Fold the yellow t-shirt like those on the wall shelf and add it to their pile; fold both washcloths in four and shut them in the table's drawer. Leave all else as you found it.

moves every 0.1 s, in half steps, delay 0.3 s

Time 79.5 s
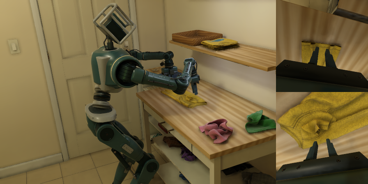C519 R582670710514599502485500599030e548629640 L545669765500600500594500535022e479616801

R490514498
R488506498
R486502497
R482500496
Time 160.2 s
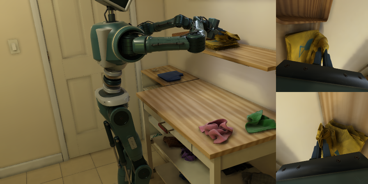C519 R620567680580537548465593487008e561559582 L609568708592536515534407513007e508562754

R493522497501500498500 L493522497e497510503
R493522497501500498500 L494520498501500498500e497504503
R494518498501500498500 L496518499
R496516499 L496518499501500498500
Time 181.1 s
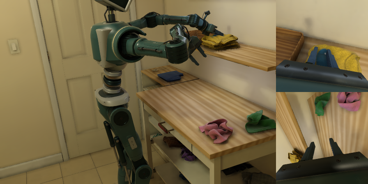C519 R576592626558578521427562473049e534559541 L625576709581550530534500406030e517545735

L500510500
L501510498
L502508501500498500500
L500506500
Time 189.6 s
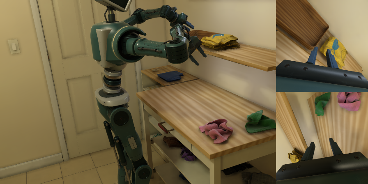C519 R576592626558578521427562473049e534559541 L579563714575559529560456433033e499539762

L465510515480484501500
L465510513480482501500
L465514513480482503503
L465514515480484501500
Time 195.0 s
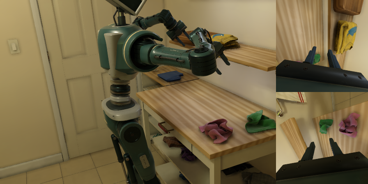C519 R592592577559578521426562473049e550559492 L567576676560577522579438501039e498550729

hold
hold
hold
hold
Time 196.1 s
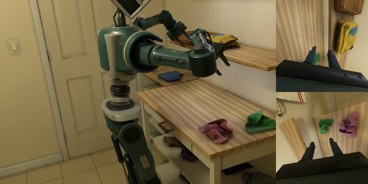C519 R592593577559578521426562473049e550561492 L567578676560577522579438501039e498552729

R500544500e500542500 L500542500e500542500
R500540500e500540500 L500540500e500540500
R500538500e500540500 L500540500e500540500
R500540500e500540500 L500540500e500540500
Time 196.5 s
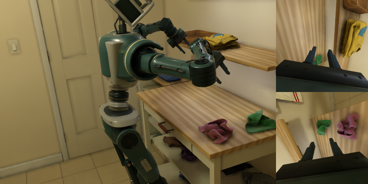C519 R592604577559578521426562473049e550570492 L567589676560577522579438501039e498562729

R500538500e500540500 L500538500e500538500
R500538500e500540500 L500538500e500538500
R500538500e500540500 L500538500e500540500
R500540500e500540500 L500542500e500542500
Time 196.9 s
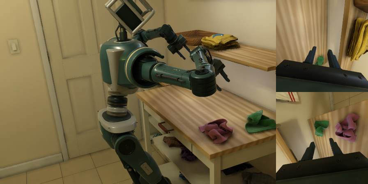C519 R592613577559578521426562473049e550579492 L567598676560577522579438501039e498571729

R500542500e500542500 L500542500e500542500
R500540500e500542500 L500540500e500540500
R500532500e502538500 L500532500e500536500
R500522500e502530502 L500522500e500528500
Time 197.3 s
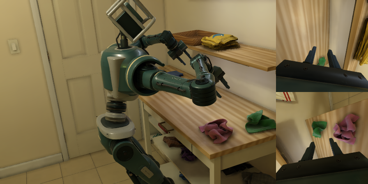C519 R592622577559578521426562473049e550588492 L567607676560577522579438501039e498580729

R500508500 Le500512500
R500502500
hold
hold
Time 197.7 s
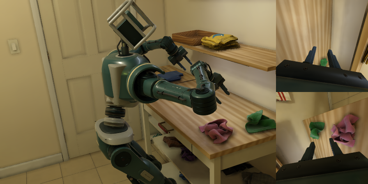C519 R592629577559578521426562473049e550596492 L567614676560577522579438501039e498588729

hold
R500502500 L501504496498498500500
R500502498500500502500 L499506492498496500500
R502504498501498504500 L500510486496492499500
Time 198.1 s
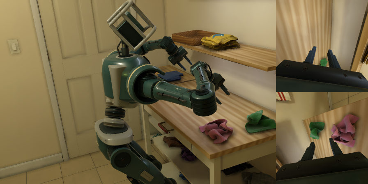C519 R592629577559578521426562473049e550596492 L567614676560577522579438501039e498588729

R502506498501498506500 L499514480492490499500
R503508496501498508500 L498520471488486498500
R503510494502498510500 L499524464486482500500
R503512492502498512500 L500530458484476500500
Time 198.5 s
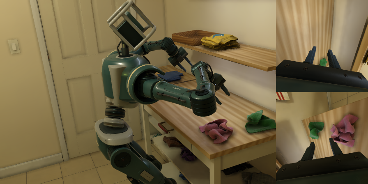C519 R593630576557580521425561473049e550596491 L567615674559577523578438506039e500588727

R505514495502496514500 L499532451482472497500
R505516497502496514500 L497536449480472497500e546512464
R505518495504496515497 L498536447480472499497e541498466
R505518495504496515497 L500536447480472499497e539498465
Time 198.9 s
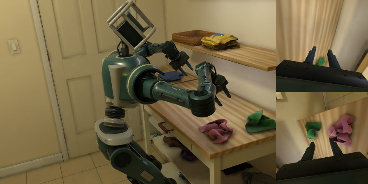C519 R593632575550584523421555472049e549597490 L567621665557579523575439525039e507590723

R505518495502496514500 L502534448478472497500e538504461
R505518497502496514500 L499534449478472497500e534502465
R505518497502498514500 L499534449480472499500e532492464
R505518497502498516500 L502534448480472499500e532502462
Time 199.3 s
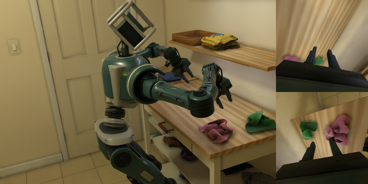C519 R595635574539588527416546471046e548597490 L566629654553582522566444549036e517591715

R507518497502496516500 L501532450480472497500
R504520499502496514500 L499536449478472497500
R504520499504496515497 L501534450478472497497
R504520499504496515500 L501534450480472499500
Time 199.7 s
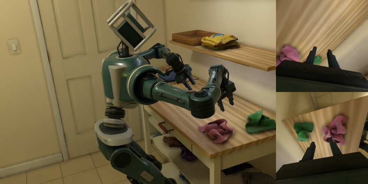C519 R596639574528592529412536469046e549598490 L566636642550584521552452570036e524591707

R504520501502498514500 L503534450482472497500
R504522503500498512500 L503534450482474497500e521520455
R504524503500498512500e509500507 L501534450484472498500e521504455
R504524501502500512500 L503534450484472498500e519506452
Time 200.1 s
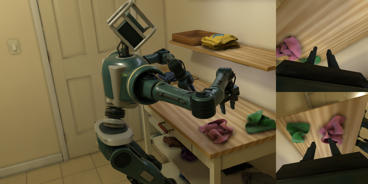C519 R597644573516593532409527467043e550599491 L567644631547587518535463586033e530599697

R506522501502500510500 L503534450484474498500e515522454
R506524503502500510500 L503534452484472498500
R506524503502500512500 L503532452486472498500
R504526501500498512500 L503534452486472498500
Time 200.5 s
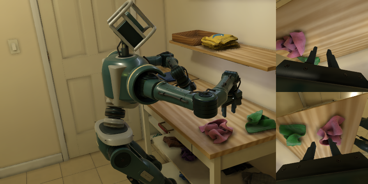C519 R598649574507594533407518467043e552600493 L567651620545588517514474595033e535602687

R506524501501498510497 L505532452484474498500
R506526503502500510497 L505532452484474498500
R506526503502500512500 L505530454486474498497
R506524501501500510500 L504528458486476498500
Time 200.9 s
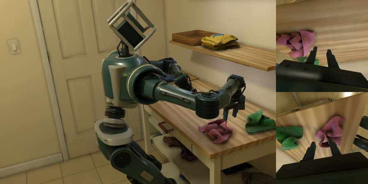C519 R599654574499594534407511466043e555602495 L568659609542589517493485599033e537609677

R504520501501500508500 L503524466488480498500
R502516502501500506500 L502520472490484499500
R502512502501500504500 L503514478492488499500
R502510500499500504500 L502510486496492499500
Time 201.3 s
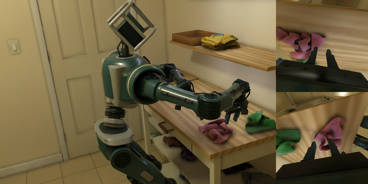C519 R600660575491593535406503466040e557604498 L569665600540590515474495596030e537616667

L501506492498496500500
R500502500 L501502496
L500500498
hold
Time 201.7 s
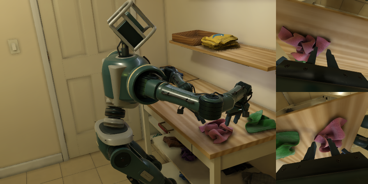C519 R601662575487593535406500466040e558605499 L569668596539591515466499594030e536619663

hold
R500504500500494500500 L500504498
R502508500500486500503 L503510496
R502514502500476500500 L505518495
R501518504498468500500 L505522493500498498500
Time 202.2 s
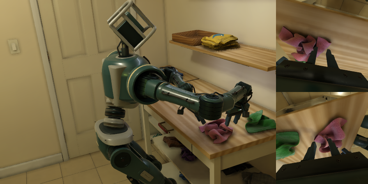C519 R601662575487593535406500465040e558605500 L569668595539591514466500594030e536620662

R501520504498466498500 L503522492
R501522504498466498500e517502523 L503522494498500500500e499502496
R499524506498472500500 L503520496
R499524506498480500500 L502518498
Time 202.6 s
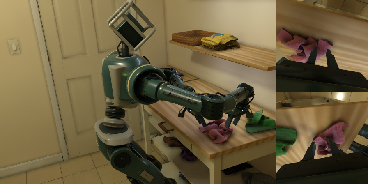C519 R601665576481593531415500448043e561607503 L570672594540590515465500594030e536621661

R499526506 L501516496
R499524506500498498500 L501514496
R499518506 L500512498
R497512504 L500508500
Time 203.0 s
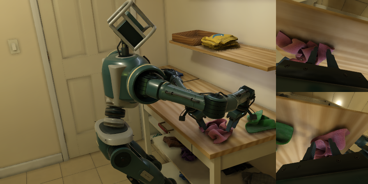C519 R601671577476594526426500433043e564608507 L571676593540591514465500594030e535622660

R500506502 L500504500
hold
hold
hold
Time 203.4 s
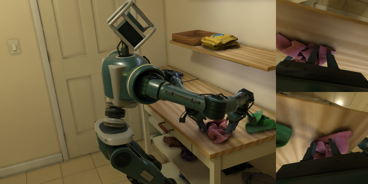C519 R601674578477594526426500433043e564610508 L571678593540591514466501594030e535623659

hold
hold
L502504502
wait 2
L500504500
L502504500
hold
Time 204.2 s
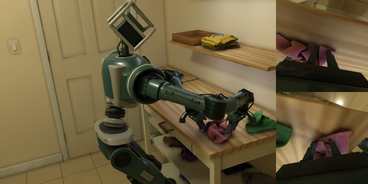C519 R601674578477594526426501433043e564610508 L571679593540591514466501594030e535624659

L502504500
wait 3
L502504502
hold
hold
L502504502502500500495
L500504502
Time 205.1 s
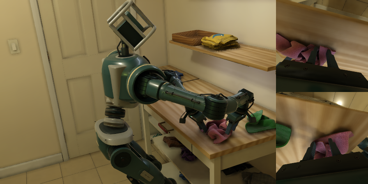C519 R601674578477594526426501433043e564610508 L571679593540591514466501594030e535624659

L499504504500498500490
L499504506500498502496
L499504506500500502497
L499504506
L499504506500500500495
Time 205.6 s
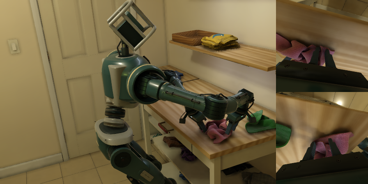C519 R601674578477594526426501433043e564610508 L571679593540590514465501594020e535624659

L499504506
L499504506502500500497
L499504506
L499504504500500500497
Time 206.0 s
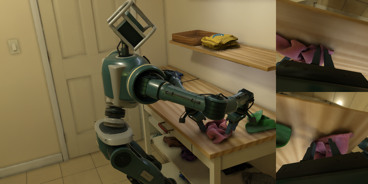C519 R601674578477594526426501433043e564610508 L571679594540591514465501594013e535624661

L499504506
L499504504500500500497
L499504504
hold
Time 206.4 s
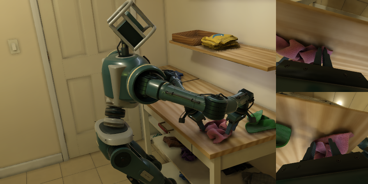C519 R601674578477594526426501433043e564610508 L570679595540590514465500594006e535624661

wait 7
R500500500500500500492
hold
hold
hold
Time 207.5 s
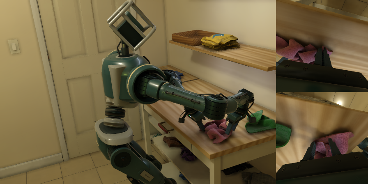C519 R601674578477594526426501433043e564610508 L570679595540590514465500594004e535624662

R498500498500500500490
hold
hold
R500502500
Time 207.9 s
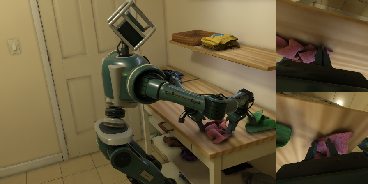C519 R601674578477594526426501433035e564610508 L570679595540590514465500594004e535624662

R500502500500500500490
R500500500500500500490
R498500498
hold
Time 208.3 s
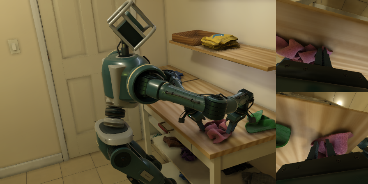C519 R600674578477594526426501433025e564610508 L570679595540590514465500594004e535624662

hold
R500500500500500500493
hold
hold
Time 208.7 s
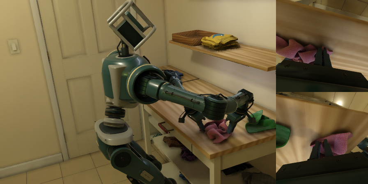C519 R600675577477594526426501433015e564610508 L570679595540590514465500594004e535624662

R500500500500500500503
R500500500500500500495
R498500500
hold
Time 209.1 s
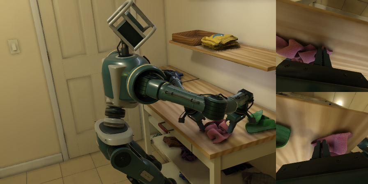C519 R600674577477594526426501433006e564610507 L570679595540590514465500594004e535624662

hold
hold
hold
hold
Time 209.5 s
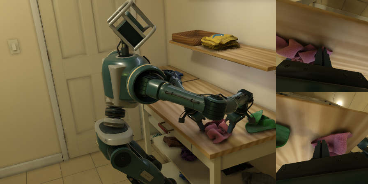C519 R600674577477594526426501433003e564610507 L570679595540590514465500594004e535624662

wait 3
R500498500 L499502504
R500496498 L499500504500502502500
R500492498 L501496504
R500488500 L501490504500504500500
R500484502500502500500 L499484504500506500500
R498480502 L497480506500506500500
R498476502500502500500 L497476508500508500500
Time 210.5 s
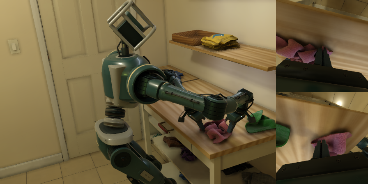C519 R600674577477594526426501433003e564609507 L570679596540591514466500594003e535624663

R496472501 L496472512500510500500
R495468503500502498500 L496468516500510500500
R495466503 L495466518500512500500
R495464505502504500500 L495464519500512500500
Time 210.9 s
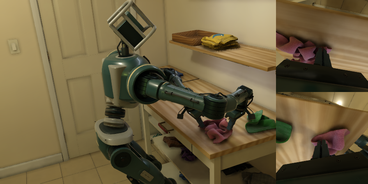C519 R600669577478594526425501434003e563608506 L570675597541591512471500596003e535622666

R495464507502504500500 L495462521502514502500
R495462507500504498500 L493462523502516502500
R493462507500504498500 L492462525502516500500
R492464511503504496500 L492462529502520498500e498468540
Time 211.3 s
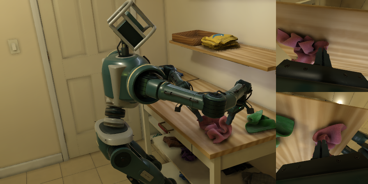C519 R598662578479594527424502435003e563606505 L569667601542591508479501598003e536619672

R492464513503506496500e497482493 L491460533504524499500
R489462519503508496500 L489462535504524501500
R487462522505508497500 L488462539504524501500
R486464524505506497500 L488460543504524499500
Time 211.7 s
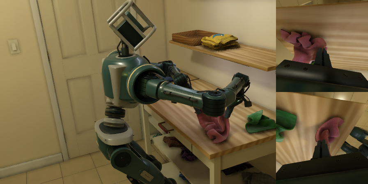C519 R597654580482594529422504437003e562604504 L567659607542590504493499600003e535613680

R486464526503506496500 L487460545504524499500
R483462530503506496500 L487460547504524501500
R483462532503508496500 L487460549504524501500
R483466532503508496500 L485462548504524499500
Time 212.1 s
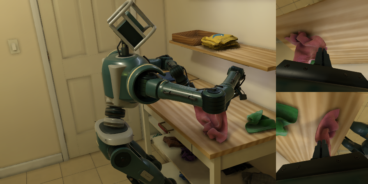C519 R594645584486594532419507442003e562601503 L565650615543590499512496599003e533607691

R483466532503506496500 L484462550504524499500
R481466534503506496500 L486464553504524501500
R481466536503506496500 L486464553504524501500
R483468534503508496500 L486464551504524499500
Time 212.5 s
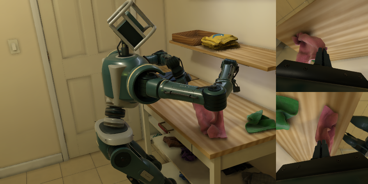C519 R590637591490594534416511446003e564599505 L562641626543590493530493595003e526602704

R481468534503508496500 L486466551504524499500
R481470534505506497500 L485468548504524499500
R481472534503504494500e511482520 L487470547505524497500
R481472534503506494500e511478520 L489470547507522495500
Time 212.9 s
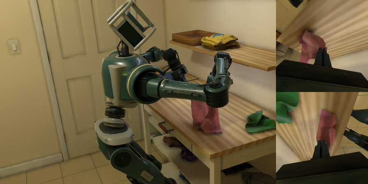C519 R586630598494593536414514451003e567596509 L559633638542590488547490588003e516598716

R481472536503506494500 L486470551507522495500
R480472538503506494500 L487472549507522495500
R480474538503506492500 L489472549507522495500
R478474537503504492500 L488472551509522495500
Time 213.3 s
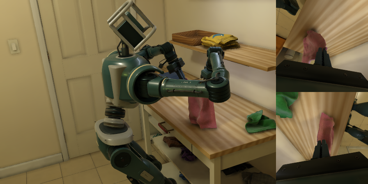C519 R582623606499593538413518455003e569593514 L556626648542589484561486578003e505596725

R478474539505504495500 L488474551509522495500
R478476539505506495500 L488474551507522495500
R478476541503506492500 L488474551507522495500
R478476541503506492500 L488476551507522495500
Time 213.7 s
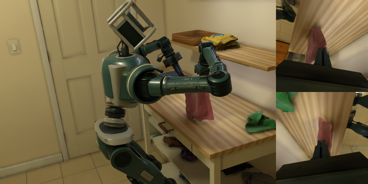C519 R577618614505592540412523458003e572589520 L553620660542589481573479566003e493594731

R478480539503504494500 L489478549507522495500
R481482536503504494500e507478537 L489480545507518495500
R483484532503504494500e503474535 L492482539505516497500
R484486528503504496500 L493486533505514497500
